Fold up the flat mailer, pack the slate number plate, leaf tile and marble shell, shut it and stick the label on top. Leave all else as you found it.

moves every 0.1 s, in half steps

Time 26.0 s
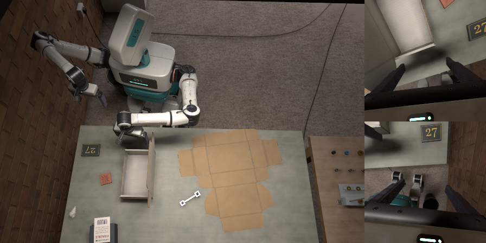C567 R384832412500600500403500522128e332776465 L438853368500600500403500522128e511798380

R500500500500500500460 L500500500500500500460
R500500500500500500460 L505498522499498498460
R500500500500500500460 L513498555499496496460
R500500500500500500460 L537496574
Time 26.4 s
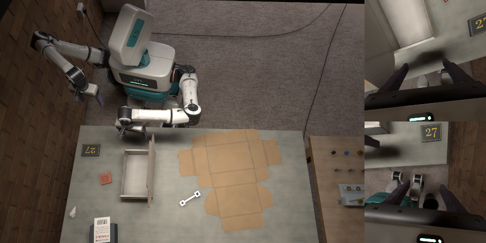C567 R384833412500600500403500522081e332776465 L440852376502600499402502521096e512797381

R500500500500500500460 L567496577500498500460
R502500499500500500460 L594496558500500500460
R502500499500500500460 L613494531500502500460e607506526
R500500500500500500467 L621496511502502499460e617516536
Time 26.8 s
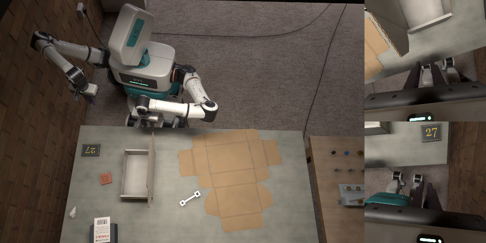C567 R384833412500600500403500522003e332776465 L461851386501600498402501521019e531797385

L623498504504500499471e615528543
L623498503504500499500e613536552
L623500503504502501500e608540562
L611500504
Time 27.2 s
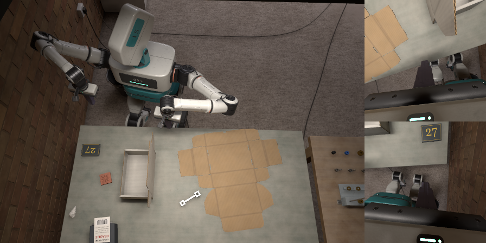C567 R384832412500600500403500522000e332777465 L487851387499600500402499522000e556804396

L590500505
L558500502
L526500502499502498500
hold
